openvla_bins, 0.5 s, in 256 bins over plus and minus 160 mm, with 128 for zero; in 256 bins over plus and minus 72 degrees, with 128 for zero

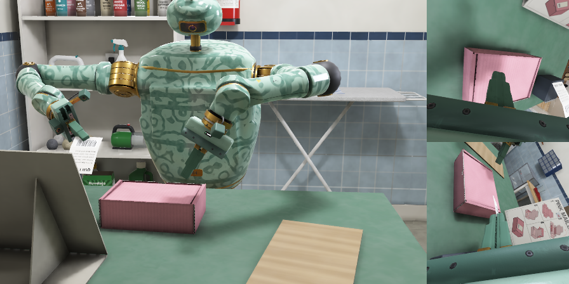R -338 -11 1400, 63 51 -59, -10 -70 -71, 0. L -62 71 1238, -51 85 15, -85 -52 8, 0. Base. Camera 500, 0 -97 -24

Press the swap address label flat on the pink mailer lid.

179 136 105 126 125 128 1 128 128 128 128 128 128 0 128 128 128
